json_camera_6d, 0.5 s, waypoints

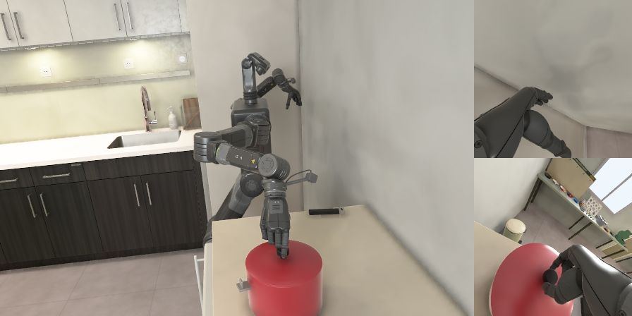R 124 245 954, 8 94 33, -10 33 -94, 15, tips 17 27 124, 17 67 125, 6 45 63, -10 43 56, -22 42 51. L 352 -324 2201, 9 94 33, -78 27 -56, 96, tips 15 12 123, 21 -106 124, 4 -106 125, -13 -107 122, -28 -104 102. Base. Camera 721, -9 -94 -33
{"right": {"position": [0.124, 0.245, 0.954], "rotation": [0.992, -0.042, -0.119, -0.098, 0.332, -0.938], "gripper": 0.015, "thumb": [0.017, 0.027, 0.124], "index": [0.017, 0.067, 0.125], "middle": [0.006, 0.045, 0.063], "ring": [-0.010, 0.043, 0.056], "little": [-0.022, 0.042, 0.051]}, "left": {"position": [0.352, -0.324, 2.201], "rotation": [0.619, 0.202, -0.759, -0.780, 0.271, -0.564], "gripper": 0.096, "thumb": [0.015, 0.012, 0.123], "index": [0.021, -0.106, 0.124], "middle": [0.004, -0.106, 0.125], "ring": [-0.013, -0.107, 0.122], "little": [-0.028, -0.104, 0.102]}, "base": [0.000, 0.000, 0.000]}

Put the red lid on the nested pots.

{"right": {"position": [0.124, 0.246, 0.955], "rotation": [0.992, -0.041, -0.119, -0.099, 0.333, -0.938], "gripper": 0.020, "thumb": [0.017, 0.023, 0.124], "index": [0.016, 0.070, 0.125], "middle": [0.006, 0.045, 0.062], "ring": [-0.010, 0.043, 0.056], "little": [-0.021, 0.041, 0.051]}, "left": {"position": [0.352, -0.324, 2.201], "rotation": [0.619, 0.202, -0.759, -0.780, 0.272, -0.563], "gripper": 0.096, "thumb": [0.015, 0.012, 0.123], "index": [0.021, -0.106, 0.124], "middle": [0.004, -0.106, 0.125], "ring": [-0.013, -0.107, 0.122], "little": [-0.028, -0.104, 0.102]}, "base": [0.000, 0.000, 0.000]}
